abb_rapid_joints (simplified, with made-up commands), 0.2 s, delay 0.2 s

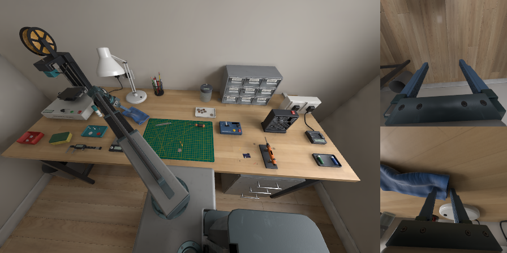R joints 44 152 152 -28 -89 74, 489 -738 17, -31 -35 -89, 87 -48 -11, 33. L joints 0 162 181 0 -90 0, 794 170 -10, 0 0 -100, 0 100 0, 80. Torso joints 519. Camera -33 -76 684, 4 -63 -78, -100 -7 0
T_ROB_R: MoveAbsJ [43.5,152.4,152.4,-27.6,-89.0,74.1], v10, fine, tool0;
T_ROB_R: g_MoveTo 33.3;
T_ROB_L: MoveAbsJ [0.0,162.4,180.5,0.0,-90.1,0.0], v10, fine, tool0;
T_ROB_L: g_MoveTo 80.0;
Set_torso [519.3];

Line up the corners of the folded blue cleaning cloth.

T_ROB_R: MoveAbsJ [43.5,152.6,152.6,-27.5,-89.0,74.1], v10, fine, tool0;
T_ROB_R: g_MoveTo 0.5;
